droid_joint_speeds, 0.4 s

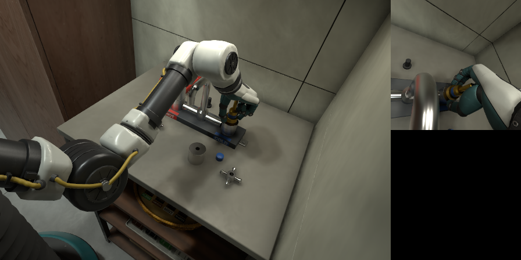R joints 37 24 78 5 -81 26, 584 -462 78, -1 0 -100, 84 -55 0, 35, tips 15 21 124, 24 72 125, 6 72 126, -10 41 60, -22 40 56. Torso joints 353. Base. Camera 73 -540 500, 68 23 -70, 43 -90 11

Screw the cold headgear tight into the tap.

[0.16, 0.38, -0.28, 1.49, 0.05, -1.91, 0.63, 0.000, 0.000, 0.000, 0.000, 0.000, 0.000, 0.000, 0.000, 0.000, 0.000, -0.002, 0.003, -0.001, 0.001, 0.002, 0.000, 0.000, 0.000, 0.000]
